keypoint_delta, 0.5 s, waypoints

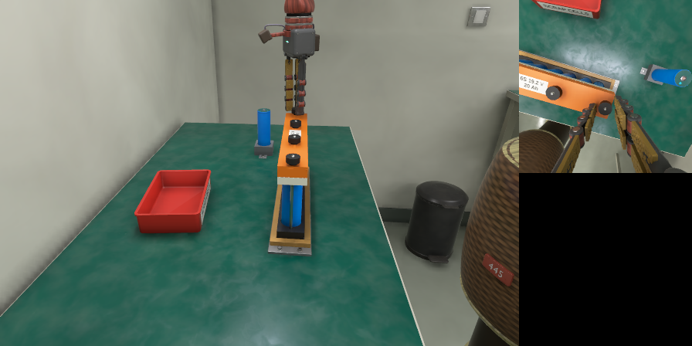R 91 244 861, 1 100 0, -22 1 97, 34. Base. Camera 444, -1 45 89, 100 1 0

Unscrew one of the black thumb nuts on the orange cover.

R500500499475501522524500480 B500500500
